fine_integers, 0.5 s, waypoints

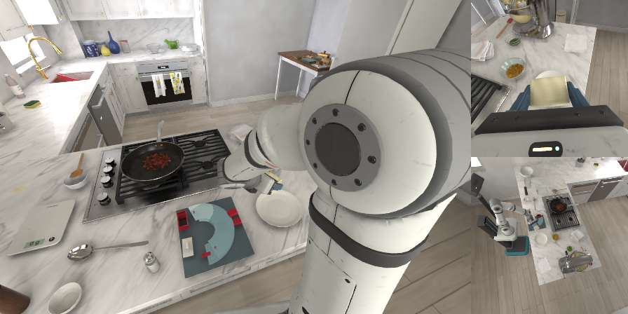R 465 -32 252, 45 -61 -65, -80 -60 0, 68. Base. Head -7 39. Camera 8 139 736, 77 -9 -63, -12 -99 0
46523,-3184,25201,22814,-11444,10500,6814,0,0,0,-1212,6801

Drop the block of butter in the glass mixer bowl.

46578,-3143,25177,22753,-11389,10577,6560,1377,-251,2130,-1211,6801
